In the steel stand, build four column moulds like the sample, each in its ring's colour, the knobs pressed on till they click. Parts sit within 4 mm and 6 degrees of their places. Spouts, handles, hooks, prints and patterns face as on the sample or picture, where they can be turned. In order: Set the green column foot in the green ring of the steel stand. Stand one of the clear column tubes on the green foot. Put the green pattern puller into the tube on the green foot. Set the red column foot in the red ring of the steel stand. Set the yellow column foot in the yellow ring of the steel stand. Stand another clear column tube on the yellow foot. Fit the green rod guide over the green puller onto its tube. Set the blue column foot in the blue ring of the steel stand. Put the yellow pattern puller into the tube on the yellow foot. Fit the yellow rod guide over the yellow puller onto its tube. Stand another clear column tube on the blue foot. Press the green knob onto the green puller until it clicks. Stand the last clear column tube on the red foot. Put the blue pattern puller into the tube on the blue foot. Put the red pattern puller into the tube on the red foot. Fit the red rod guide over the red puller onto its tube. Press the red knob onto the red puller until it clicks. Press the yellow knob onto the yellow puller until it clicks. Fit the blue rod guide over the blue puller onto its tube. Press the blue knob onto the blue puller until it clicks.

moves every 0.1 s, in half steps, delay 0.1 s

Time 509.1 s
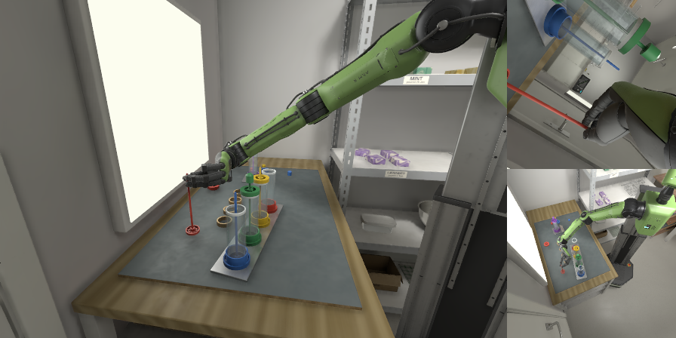C519 R459549383418500443557501418002t514538625i524553626m506555625r490541559e545508434

R468434428500498502500
R467440422499504504500
R468446418499510504500
R473448415499514504500
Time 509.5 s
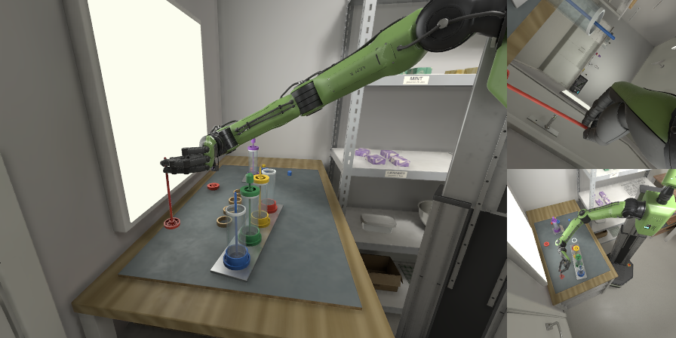C519 R452535366417498445555502417002t514538625i524553626m506555625r490541559e541504433

R479450412497516504500
R489450412498518502500
R498454418500520500500
R505458427502522500500
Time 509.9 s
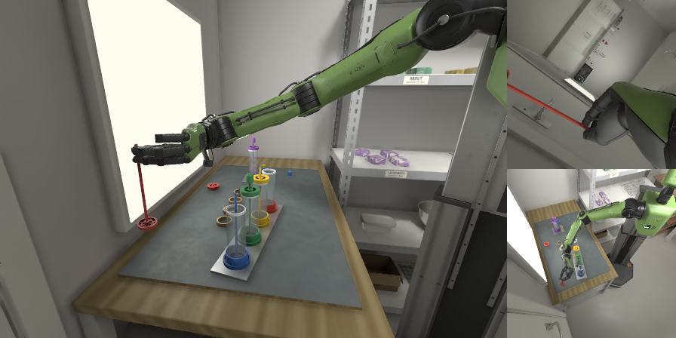C519 R448524348410496457543502410002t514538625i524553626m506555625r490541559e539505430

R506466440502524500500
R508474453502528498500
R508478461503530496500
R512478462500530498500
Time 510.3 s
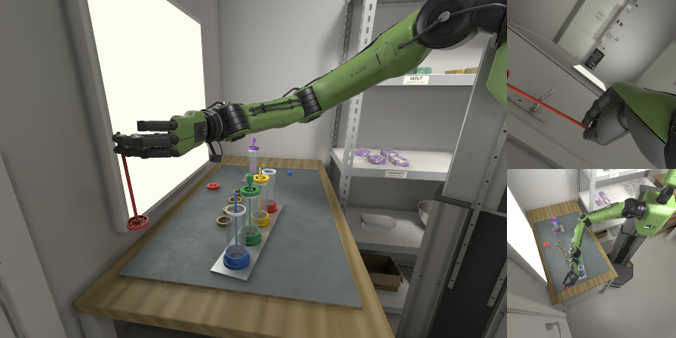C519 R450518338403498476524503403002t514538625i524553626m506555625r490541559e540511426

R517470446496530499500
R521460429494528501500
R527454418494522501500
R532452413496514499500
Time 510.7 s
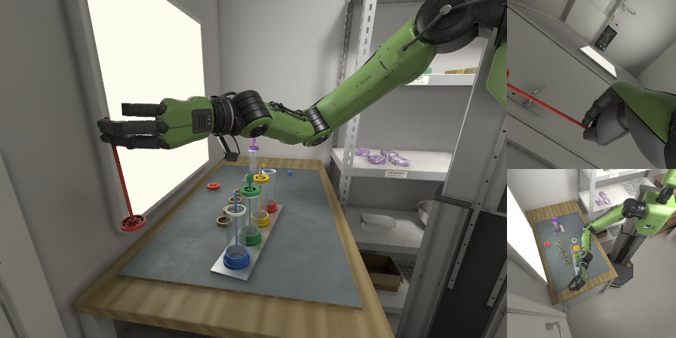C519 R454510324400497496504499400002t514538625i524553626m506555625r490541559e543528407

R536450413498508500500
R534452423498504498500
R522470453
R507490485
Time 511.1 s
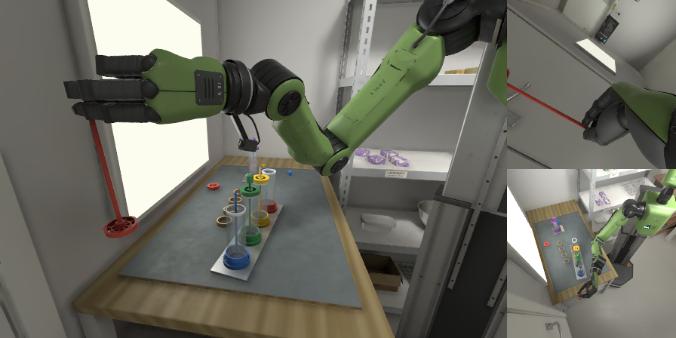C519 R461500308400499501499498400002t514538625i524553626m506555625r490541559e545535383

hold
hold
hold
hold
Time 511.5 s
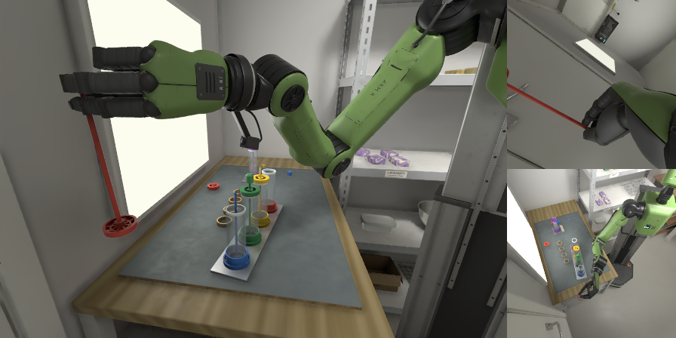C519 R460500309400498501499498400002t514538625i524553626m506555625r490541559e545535383

R502500498
hold
hold
R500500498
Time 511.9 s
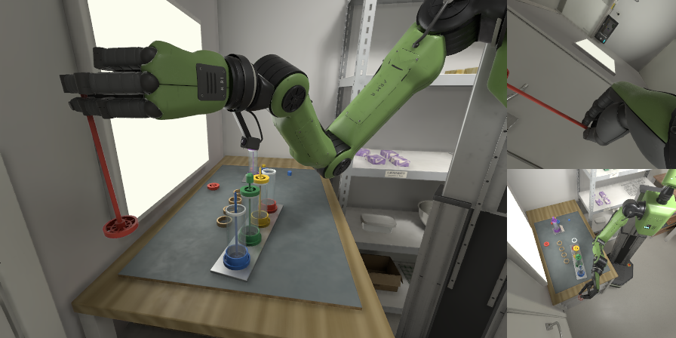C519 R461500309400498501499498400002t514538625i524553626m506555625r490541559e545535383

hold
hold
B496500499
B485500496
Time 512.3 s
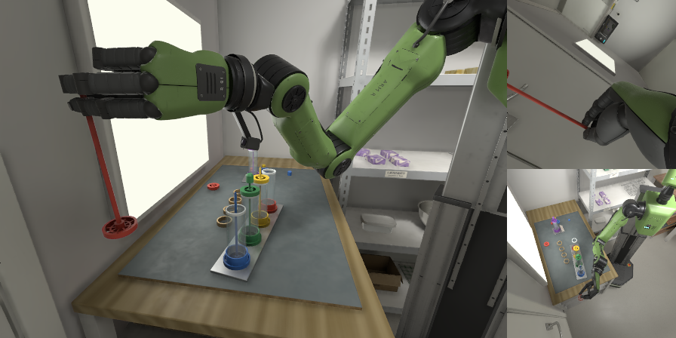C519 R461500309400499501499498400002t514538625i524553626m506555625r490541559e546536383

B470500492
R509494508 B456501487
B448501484
B445501485
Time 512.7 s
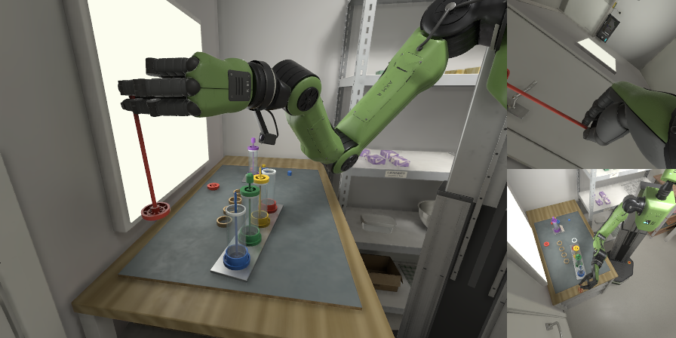C519 R471500327400499504496498400002t514538625i524553626m506555625r490541559e559535399

Rt502508497 B448501487
B457501488
B470500492
B485500497
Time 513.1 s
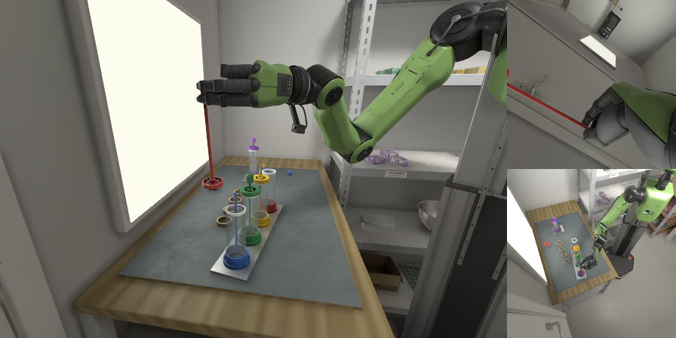C519 R485500348400498507493498400001t515538624i524553626m506555625r490541559e574536415

B492500493
B486500480
R498500502 B472501463
R509492514 B460502448
